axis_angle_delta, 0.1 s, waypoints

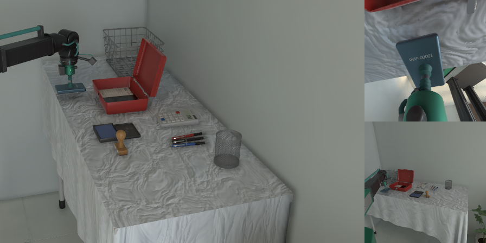R 213 858 50, 0 0 -100, 71 -71 0, 0. Camera 1355 -732 815, -35 84 -43, 92 40 4

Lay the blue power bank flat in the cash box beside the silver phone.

position: -0.1 0.0 2.4; rotation: 0.05 -0.72 -0.69 0.6
